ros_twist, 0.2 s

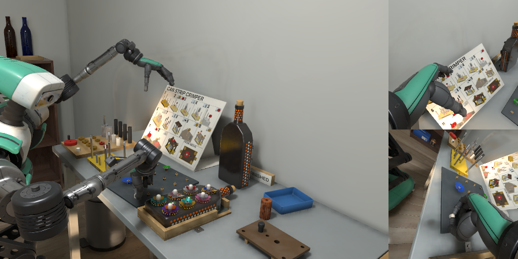R 504 -168 14, 0 0 -100, 0 100 0, 1, tips 17 34 106, 18 57 108, 6 43 68, -10 41 61, -21 40 55. L 666 265 296, 20 -31 -93, -98 -4 -19, 96, tips 15 12 123, 21 -106 124, 4 -106 125, -13 -107 122, -28 -104 102. Base. Camera 354 -1146 555, 31 90 -30, 95 -31 4

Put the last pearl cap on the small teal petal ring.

right_twist: {linear: {x: 0.004, y: -0.005, z: 0.093}, angular: {x: 0.00, y: 0.00, z: -0.04}}
right_gripper: {position: 0.000}
right_thumb: {thumb_x: 0.000, thumb_y: 0.000, thumb_z: 0.000}
right_index: {index_x: 0.000, index_y: 0.000, index_z: 0.000}
right_middle: {middle_x: 0.000, middle_y: 0.000, middle_z: 0.000}
right_ring: {ring_x: 0.000, ring_y: 0.000, ring_z: 0.000}
right_little: {little_x: 0.000, little_y: 0.000, little_z: 0.000}
left_twist: {linear: {x: 0.000, y: 0.000, z: 0.000}, angular: {x: 0.00, y: 0.00, z: 0.00}}
left_gripper: {position: 0.096}
left_thumb: {thumb_x: 0.000, thumb_y: 0.000, thumb_z: 0.000}
left_index: {index_x: 0.000, index_y: 0.000, index_z: 0.000}
left_middle: {middle_x: 0.000, middle_y: 0.000, middle_z: 0.000}
left_ring: {ring_x: 0.000, ring_y: 0.000, ring_z: 0.000}
left_little: {little_x: 0.000, little_y: 0.000, little_z: 0.000}
cmd_vel: {linear: {x: 0.000, y: 0.000}, angular: {z: 0.00}}
